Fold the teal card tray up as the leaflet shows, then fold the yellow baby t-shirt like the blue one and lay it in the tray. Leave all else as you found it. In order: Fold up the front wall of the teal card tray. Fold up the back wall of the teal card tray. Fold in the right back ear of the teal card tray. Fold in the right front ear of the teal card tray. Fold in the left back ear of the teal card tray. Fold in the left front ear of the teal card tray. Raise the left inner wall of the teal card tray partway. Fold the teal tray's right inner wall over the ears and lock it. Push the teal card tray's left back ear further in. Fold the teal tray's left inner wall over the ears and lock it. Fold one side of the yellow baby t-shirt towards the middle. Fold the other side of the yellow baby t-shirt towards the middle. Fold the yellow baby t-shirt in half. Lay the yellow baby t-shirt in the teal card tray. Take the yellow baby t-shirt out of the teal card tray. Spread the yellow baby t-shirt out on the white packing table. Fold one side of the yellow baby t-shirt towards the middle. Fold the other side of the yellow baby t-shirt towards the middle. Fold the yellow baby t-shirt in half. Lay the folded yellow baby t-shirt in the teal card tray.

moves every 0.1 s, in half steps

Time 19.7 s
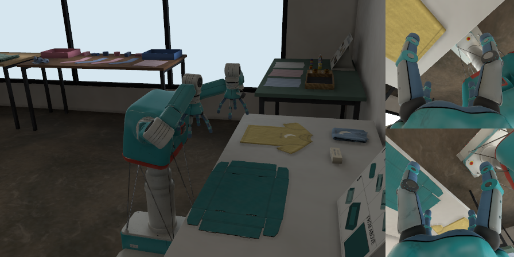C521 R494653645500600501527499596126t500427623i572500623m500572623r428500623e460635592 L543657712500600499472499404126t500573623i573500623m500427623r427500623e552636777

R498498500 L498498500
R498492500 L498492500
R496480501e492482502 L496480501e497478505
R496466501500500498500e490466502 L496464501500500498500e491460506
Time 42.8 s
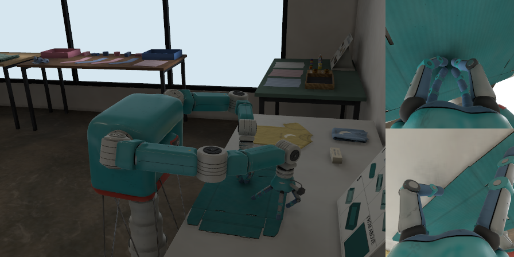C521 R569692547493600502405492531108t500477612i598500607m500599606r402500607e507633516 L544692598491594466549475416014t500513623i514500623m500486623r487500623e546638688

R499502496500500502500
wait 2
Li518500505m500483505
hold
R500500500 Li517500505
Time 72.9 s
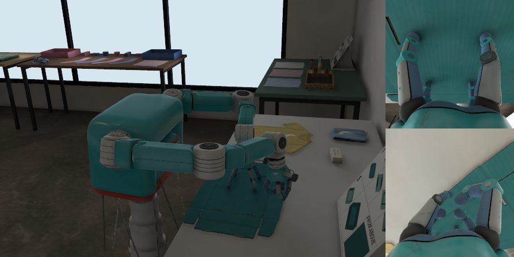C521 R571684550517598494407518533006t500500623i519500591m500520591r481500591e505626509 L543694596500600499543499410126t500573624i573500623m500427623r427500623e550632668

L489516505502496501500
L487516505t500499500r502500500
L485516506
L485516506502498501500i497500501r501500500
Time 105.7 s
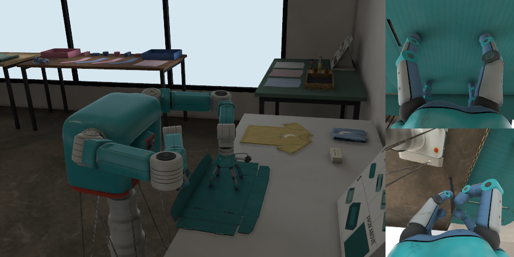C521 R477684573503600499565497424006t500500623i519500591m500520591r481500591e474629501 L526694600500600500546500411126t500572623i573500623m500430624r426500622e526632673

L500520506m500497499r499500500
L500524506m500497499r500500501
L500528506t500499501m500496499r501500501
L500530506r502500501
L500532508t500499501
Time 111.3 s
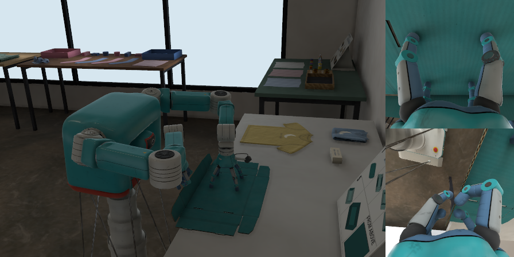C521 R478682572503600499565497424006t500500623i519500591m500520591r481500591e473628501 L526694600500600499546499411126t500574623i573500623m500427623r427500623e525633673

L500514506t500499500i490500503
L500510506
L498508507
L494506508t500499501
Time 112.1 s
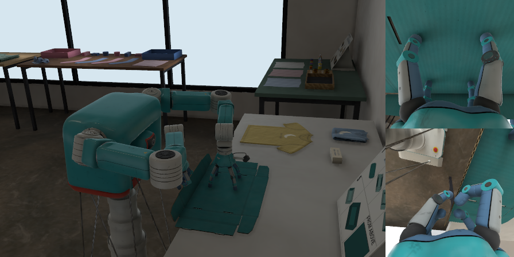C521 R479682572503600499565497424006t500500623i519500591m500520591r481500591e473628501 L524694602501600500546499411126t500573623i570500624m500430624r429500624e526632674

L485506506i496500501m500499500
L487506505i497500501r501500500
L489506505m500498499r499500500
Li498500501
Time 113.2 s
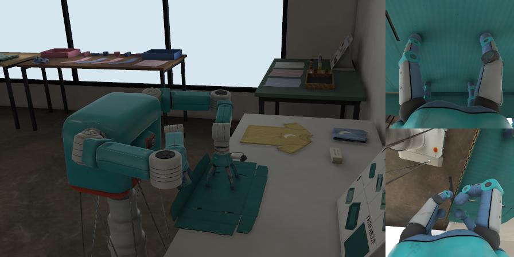C521 R479682572503600499565497424006t500500623i519500591m500520591r481500591e473628501 L522694602501600499546499411126t500573623i571500624m500427623r428500624e526632675

R497498503 L500488502i501500499m500499499
L500478502m500500499r498500499
R494496501 L500476500i502500500r500500501
R494498501 L502480500t500501500r501500501
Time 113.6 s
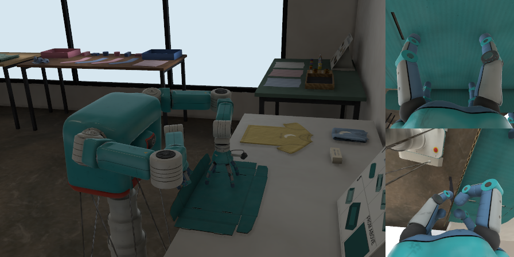C521 R478682573503600499565497424006t500500623i519500591m500520591r481500591e473628501 L522691602500600499546499411126t500572623i572500623m500427623r425500622e526630675

R494498501 L506488499i501500500
R494498501 L515494494
R494498501 L521498493m500500501
L523502492
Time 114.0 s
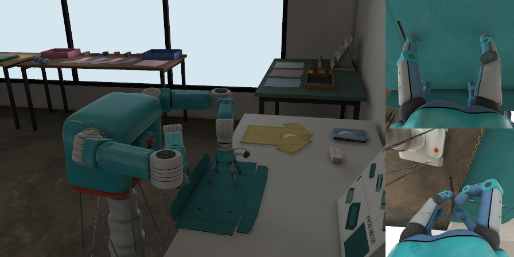C521 R478682573503600499565497424006t500500623i519500591m500520591r481500591e473628501 L525689602500600499546499411126t500573623i573500623m500427623r427500623e526630674

R496498501 L519506493
R494498501 L509510496m500501500
L502510500
hold
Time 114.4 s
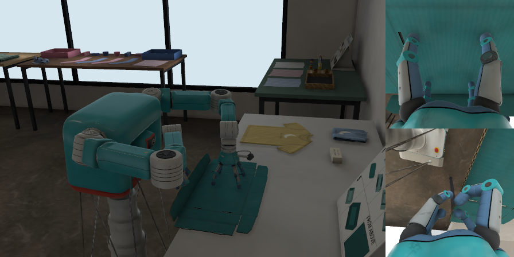C521 R477682573503600499565497424006t500500623i519500591m500520591r481500591e473628501 L528691600500600499546500411126t500573623i573500623m500427623r427500623e526631673

hold
hold
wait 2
R496496501
L496498501
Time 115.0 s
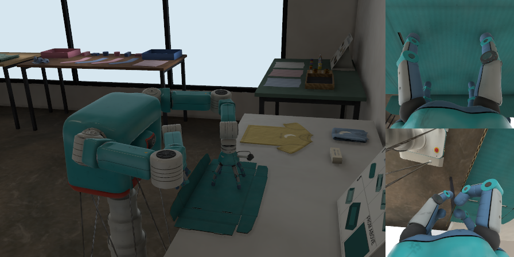C521 R477682573503600499565497424006t500500623i519500591m500520591r481500591e473628501 L528692601500600499546499411126t500573623i573500623m500427623r427500623e526631673

hold
L498498500
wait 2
L498502500
L498508500
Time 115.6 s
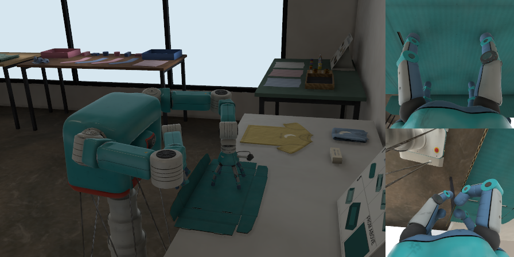C521 R477682573503600499565497424006t500500623i519500591m500520591r481500591e474628501 L528692601500600499546499411126t500573623i573500623m500427623r427500623e526631673

L498510500
L498510500
L498512500
L498516500
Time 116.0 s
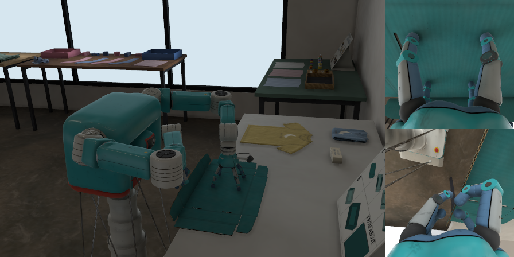C521 R477682573503600499565497424006t500500623i519500591m500520591r481500591e474628501 L528694601500600499546499411126t500573623i573500623m500427623r427500623e525633673

L498520500t500499500i499500500
L499524502r501500500
L499528502m500502501
L499530502i498500501
L499532502i497500501m500503501r502500501
hold
Lm500504502
Lt500498501i497500502
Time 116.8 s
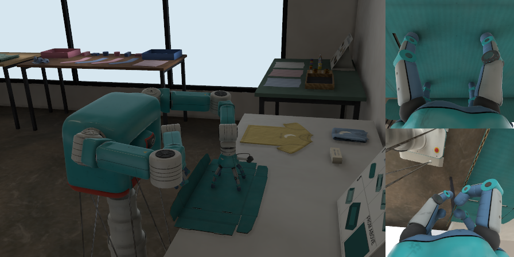C521 R476682573503600499565497424006t500500623i519500591m500520591r481500591e474628501 L528694600501600499546499411126t500573623i574500622m500425622r426500622e525633673

Li496500502m500505503r503500502
hold
Li496500502
Lm500506502
Li495500502r503500501
Lt500497501r504500501
Lm500507503
R513504495500498500500
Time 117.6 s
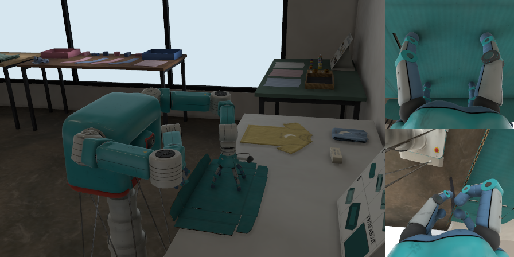C521 R476682573504600499566497425006t500500623i519500591m500520591r481500591e474628501 L528694600501600499546499411126t500573623i574500623m500425622r426500622e525633673

R526508489500496500500 Li494500503
R534504487500496500500 Lm500508503
R536496487 Lr505500502
R536494489 Li493500502m500509503
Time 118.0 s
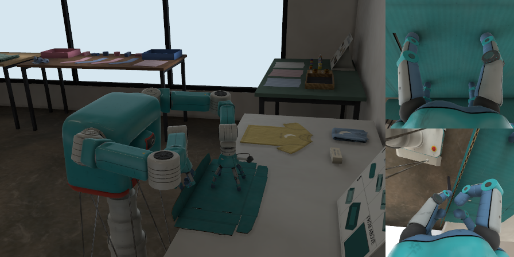C521 R483682571504600499567497426008t500499624i519500591m500520591r481500591e472628499 L528694600501600499546499411126t500573623i574500623m500426622r426500622e525633673

R538498488
R538504488t500502499 Lt500496502m500509504r506500503
R536508489 Li493500503m500510504
R532512490t500503499 Li492500503
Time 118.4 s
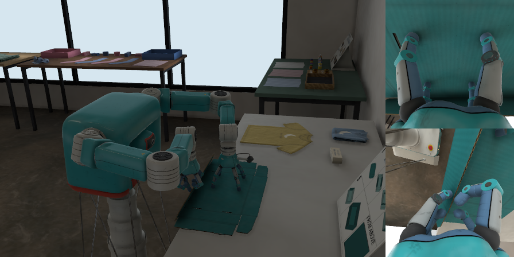C521 R490683568503600499567497426008t500498624i519500591m500520591r481500591e472628498 L528694600500600499546499411126t500573623i574500623m500426623r426500623e525633673

R531516490
R527520491 Li492500503m500511504
R521520493t500504498 Lr506500502
R519520493
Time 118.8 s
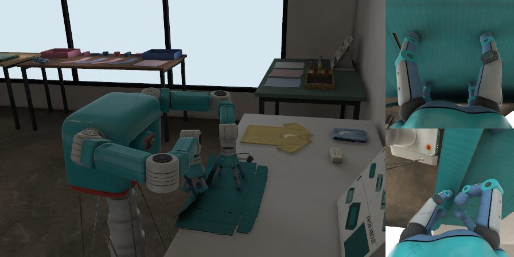C521 R493686567503600499567497426008t500498624i519500591m500520591r481500591e471630498 L528694600501600499546499411126t500573623i574500623m500426623r426500623e525633673

R521524493t500505497 Lm500512504r507500503
R521528493 Li491500504
R519528493t500505497 L499534502m500512504
R519526493 L498536500m500512504r507500502
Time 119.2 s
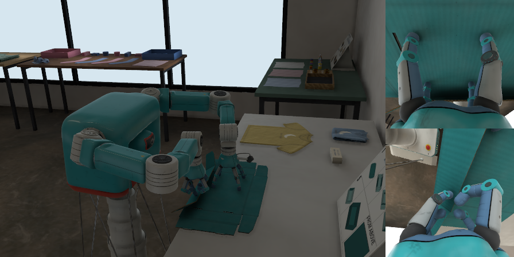C521 R494687567503600500568498427006t500500623i519500591m500520591r481500591e471631498 L528694600501600499547499412126t500573623i574500623m500426623r427500623e525633673

Rt500504498
Lt500496501m500513504
Rt500504499 Li490500503
Rt500504499 L496536501t500495502
hold
Rt500503500 Lm500514505r508500503
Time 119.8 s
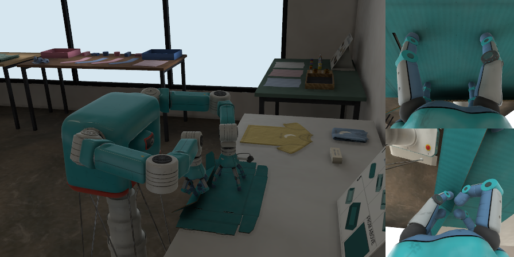C521 R494687567503600500568498427005t500501622i519500591m500520591r481500591e471631498 L528694600501600499547499412126t500573623i574500623m500426622r427500623e525633672

R516518492
R514512490t500502500 Li489500503
R503504495
R490500500t500502499 Li489500504m500515505
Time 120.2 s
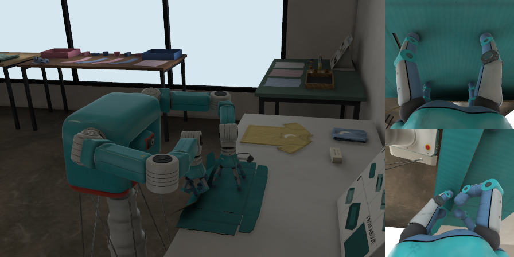C521 R494686567504600499567497426006t500501624i519500591m500520591r481500591e471630498 L528694600501600499547499412126t500573623i573500622m500426623r427500623e525633673

R476496504
R469494508t500502499 L496534501r508500504
R468494510t500502499 Lm500516505
R466496511
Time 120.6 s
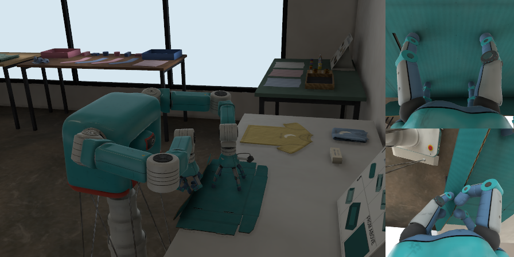C521 R487685569504600499567496426003t500503622i519500591m500520591r481500591e472630498 L528694600500600499547499412126t500573623i573500623m500426623r427500624e525633673

R471498509t500501499
R479500507 Li489500504m500516505
R488500503500500502500t500500499
Rt500499500 Lr508500502
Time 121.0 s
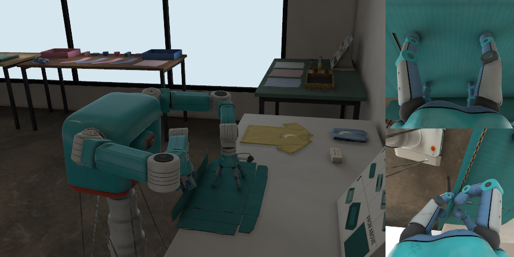C521 R483685570504600499567497426003t500503622i519500591m500520591r481500591e472630499 L528694600500600499547499412126t500573623i573500623m500427623r427500624e525633673

Rt500498500
Rt500497501
Rt500497501
Rt500498501 Lm500517505
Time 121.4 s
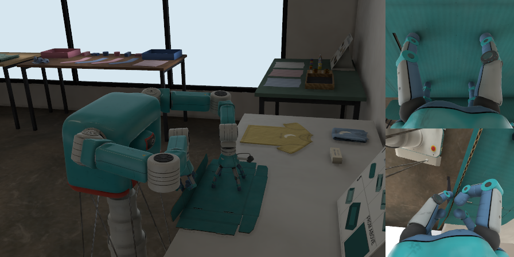C521 R483685570503600499567497426006t500500623i519500591m500520591r481500591e472630499 L528694600501600499547499412126t500573623i573500623m500427623r427500623e525633673

R504500499 Li488500504r509500503
R506500499
R506500499
Rt500501500
Lt500495501
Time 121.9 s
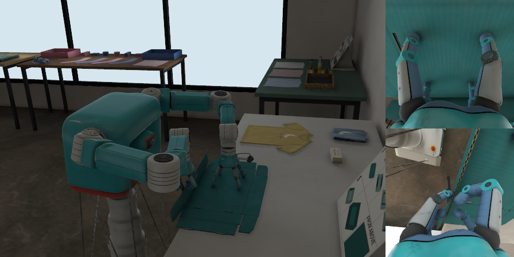C521 R484685570503600499567497426007t500499624i519500591m500520591r481500591e472630499 L528694600501600499547499412126t500573623i573500623m500427623r427500623e525633673

hold
R500498500 L496530501m500518506
R490488502500502500500t500502499 L497522503
R484476504500506502500 L497512503r509500504
R490466502501512504500t500501500 L496502501
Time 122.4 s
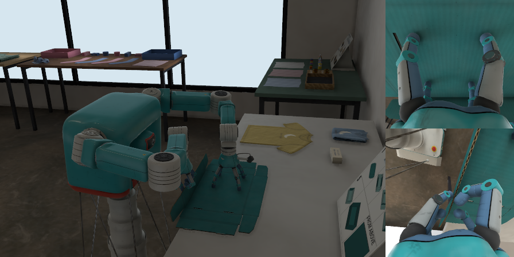C521 R482683570503600499566497425006t500500623i519500591m500520591r481500591e472628499 L528694600500600500547500412126t500573623i573500623m500427624r427500623e525633673

R500462498501518504500t500499500 L496494501t500495502
R503462495501520504500t500499500 L498486500m500513503
R503466495501516504500 L498482500t500502500i496500501m500507501r503500501
R501480498500508502500 Lt500504499i505500498m500497498r496500498
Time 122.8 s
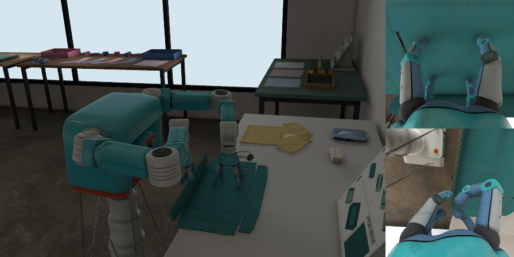C521 R482675570500600500556500417006t500500623i519500591m500520591r481500591e472624498 L528691601500600500546500411113t500569624i562500627m500443628r435500626e526631673

Lt500504499i509500497m500487496r493500497
R498498500 Li509500497m500486496r493500497
hold
Li503500499m500495498
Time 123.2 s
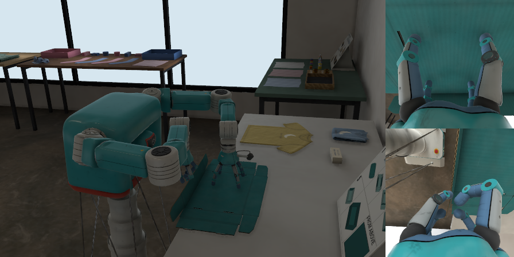C521 R482674570500600500555500416006t500500623i519500591m500520591r481500591e471624498 L528691601500600499546499411126t500573623i571500624m500430624r428500624e526631673

hold
R496500501e500494500
R494498501 Lm500499500
hold
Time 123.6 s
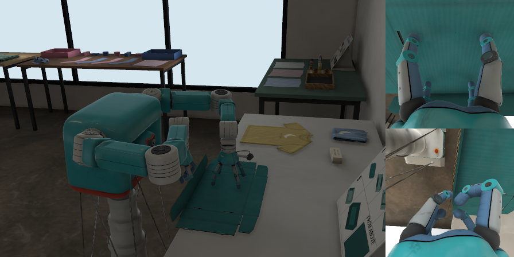C521 R482674570500600500555500416006t500500623i519500591m500520591r481500591e471623498 L528691601500600499546499411126t500573623i572500623m500427623r428500623e526631673

hold
hold
hold
L494498501 B501500500
L488498503 B504500500
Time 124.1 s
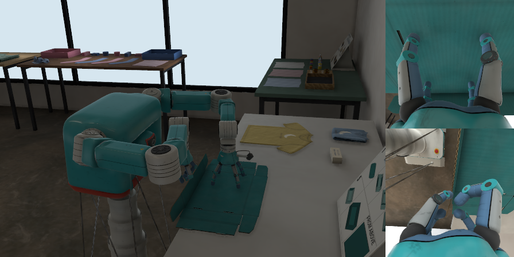C521 R482674570500600500555500416006t500500623i519500591m500520591r481500591e472623498 L527691601500600499546499411126t500573623i572500623m500427623r428500623e526631673

L483498506 B508500500
R500500500 L479498507 B510500500
L475498508 B512500500
L471498509 B514500500
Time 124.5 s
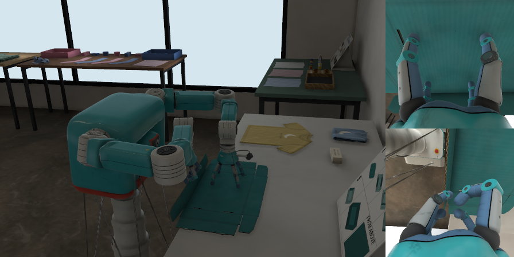C521 R486674569500600500555500416006t500500623i519500591m500520591r481500591e476623497 L527691601500600499546499411126t500573623i572500623m500427623r428500623e530631673

L473498509 B514500500
L475498508 B513500500
L475496508 B512500500
L479498505 B511500500
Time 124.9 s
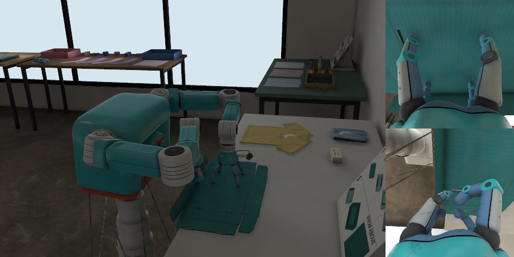C521 R492674567500600500555500416006t500500623i519500591m500520591r481500591e481623495 L527691601500600499546499411126t500573623i572500623m500427623r428500623e535631673

L484498504 B508500500
L490498502 B505500500
hold
hold
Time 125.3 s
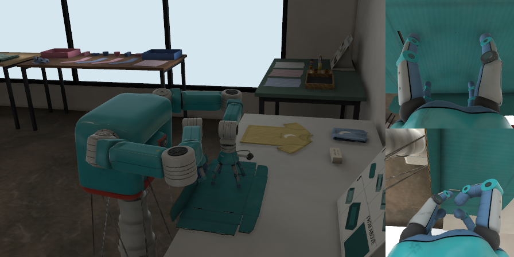C521 R494674566500600500555500416006t500500623i519500591m500520591r481500591e483623495 L528691601500600499546499411126t500573623i572500623m500427623r428500623e537631672

hold
R501498496500508500500 L496498501
R505498488500516500500
R510496481500526500500 L494496501
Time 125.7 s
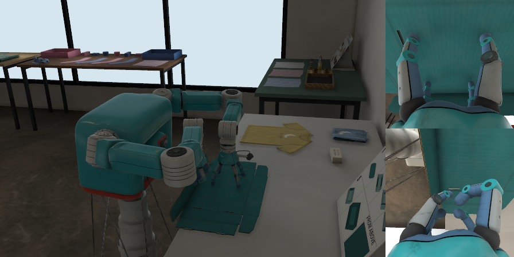C521 R494674565500600500548500412006t500500623i519500591m500520591r481500591e483623494 L527691601500600499546499411126t500573623i572500623m500427623r428500623e537631672

R513496478500534500500 L492496502
R517496479500536500500 L490496502
R518498481500536500500 L490498502
R520498481500536498500 L491498504
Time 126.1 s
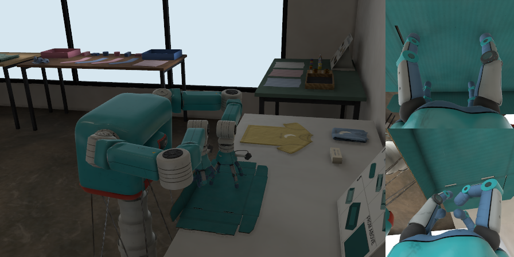C521 R498674560500600500523500403006t500500623i519500591m500520591r481500591e480622490 L526691601500600499546499411126t500573623i572500623m500427623r428500623e537631673

R520498483500538498500 L493498504
R521498484500538500500 L492498502
R523498484500536500500 L490498502
R523498486500536500500 L490496502
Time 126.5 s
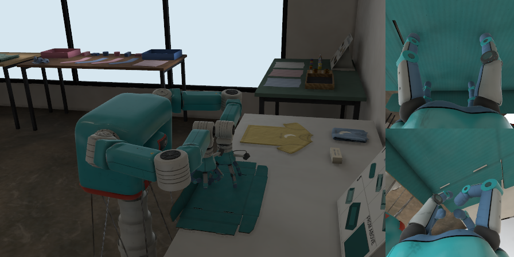C521 R504674556500600500495500400006t500500623i519500591m500520591r481500591e479622488 L524691602500600499546499411126t500573623i572500623m500427623r428500623e537631673

R524496488500536500500 L492496502
R524496490500536500500 L492496502
R526498489498536499500 L490498502
R528498489498538499500 L490498502
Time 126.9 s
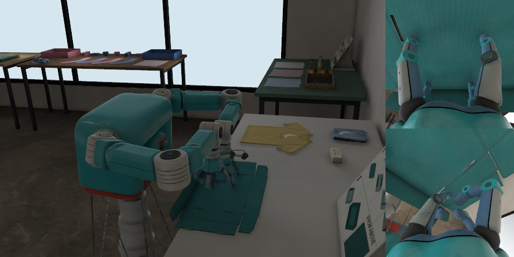C521 R509674554500600500468500405006t500500623i519500591m500520591r481500591e478622488 L523691602500600499546499411126t500573623i572500623m500427623r428500623e537631673

R528498489500538500500 L491498504
R527498491500536500500 L492498502
R527498491500536498500 L492496502
R529496491500536498500 L490496502
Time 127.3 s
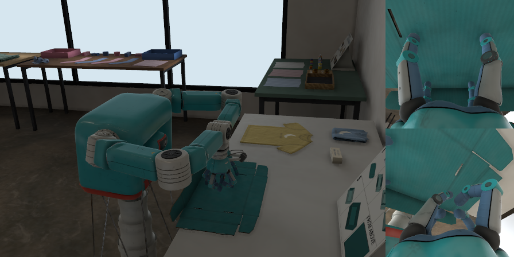C521 R516674552500600500443500418006t500500623i519500591m500520591r481500591e479622489 L521691602500600499546499411126t500573623i572500623m500427623r428500623e537631673

R531498490500536500500 L490496502500498500500
R533498494500536500500 L492498502
R536500497500536500500 L493498504
R540502502499536502500e516496521 L491498504
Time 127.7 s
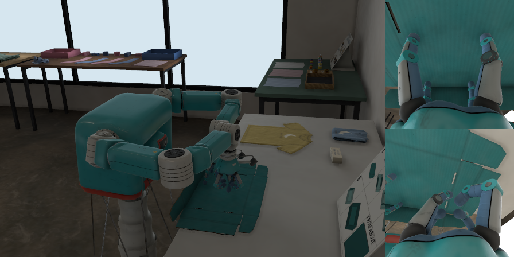C521 R524675551499600500423499436006t500500623i519500591m500520591r481500591e481623491 L520691603500600499547500412126t500573623i572500623m500427623r428500623e537631673

R543502506499536502500 L490498502
R546504511498536500500 L492498502
R549508513498536500500 L492496502
R551508516500536502500 L490496502
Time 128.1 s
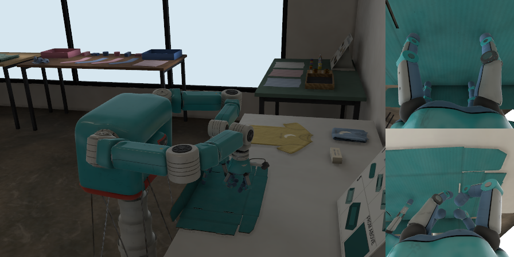C521 R533676553497600500410497456006t500500623i519500591m500520591r481500591e486623499 L518691603500600499547500412126t500573623i572500623m500427623r428500623e537632673

R552510518500536502500 L490496502
R552512518498536500500 L492498502
R549514516498536500500 L492498502
R547514515498538500500 L491498504
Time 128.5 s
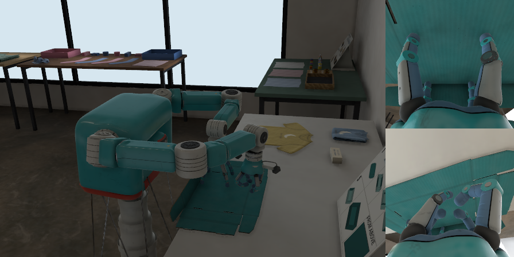C521 R545680557495600501401495486006t500500623i519500591m500520591r481500591e491625509 L516691604500600499547499412126t500573623i572500623m500427623r428500623e537632673

R545516514500538500500 L490498502
R542516510500536500500 L490496502
R537520507499536502500 L490496502502500500500
R535528501499534502500 L492496502
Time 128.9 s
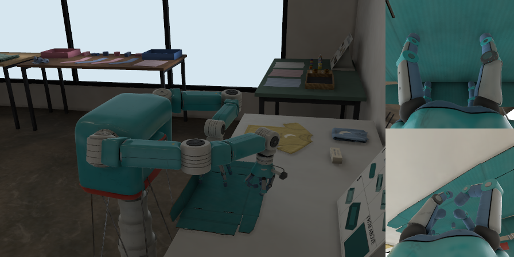C521 R553683559493600502401493510006t500500623i519500591m500520591r481500591e495628520 L515691604500600500547500412126t500573623i572500623m500427623r428500623e537632673

R532536496499532504500 L492498502
R525540494499524504500 L492498502
R516538496499516504500 L495498503
R507522496
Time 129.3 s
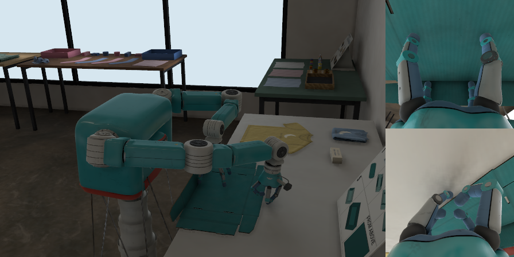C521 R559693558489599503405489529006t500500623i519500591m500520591r481500591e496633531 L514691605500600500547500412126t500573623i572500623m500427623r428500623e537632673

hold
hold
hold
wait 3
R500494500
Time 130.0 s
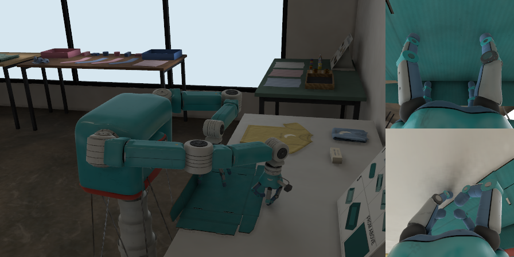C521 R559693557490599503405489529006t500500623i519500591m500520591r481500591e497633532 L514691605500600500547500412126t500573623i572500623m500427623r428500623e537632673

hold
hold
hold
L498500499
L498502499
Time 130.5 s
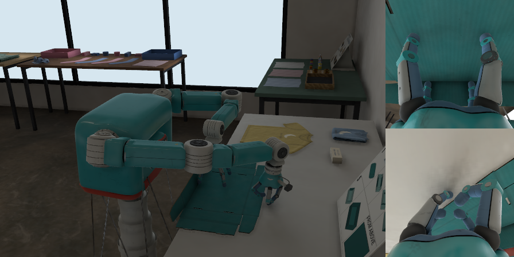C521 R560693557490599503405489529006t500500623i519500591m500520591r481500591e497633532 L514691605500600500547500412126t500573623i572500623m500427623r428500623e537632673

L496504501500500498500
L497506503499500496500
L498506500499500496500
L498504500497500495500
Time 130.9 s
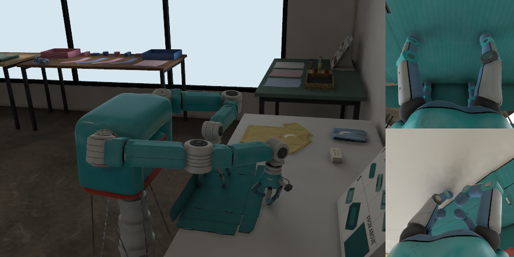C521 R560693557490599503405489529006t500500623i519500591m500520591r481500591e497633532 L514693605502600500547499412126t500573623i572500623m500427623r428500623e537633672

L498504500496500493500
L498504500498500492500
L496504501499500494500
R498498500 L496504501498500492500
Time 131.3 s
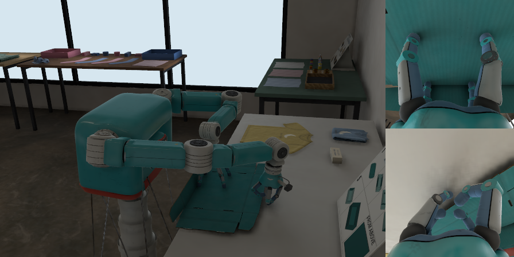C521 R560693557490599503405490529006t500500623i519500591m500520591r481500591e497633532 L514693605507600497547494412126t500573623i572500623m500426623r427500623e537633672

L497504503498500492500
L496504501499500494500
hold
L498506500501500496500
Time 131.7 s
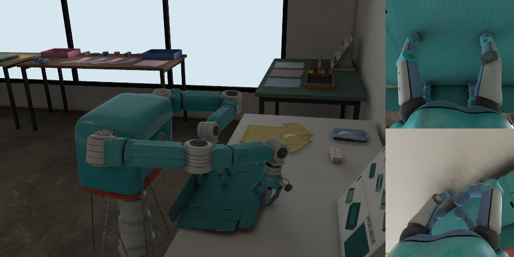C521 R559693557490599503405489529006t500500623i519500591m500520591r481500591e497633532 L513693605509599496547492412126t500573623i573500623m500426623r427500623e537633672

Lm500502501
L499504502
Lr501500501
hold
L498506500t500500499m500502500
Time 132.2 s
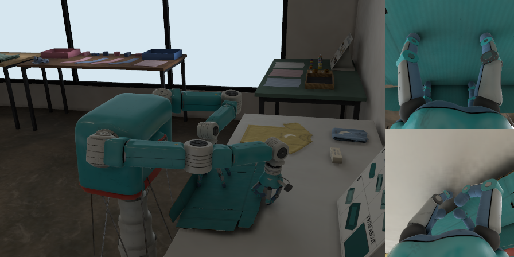C521 R559693557490599503405489529006t500500623i519500591m500520591r481500591e497633532 L513693605510599497547492412126t500573623i573500623m500427623r427500623e537632672

Lm500503500
hold
L498504500
Lt500500501
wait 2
Lm500502502
hold
R498498500
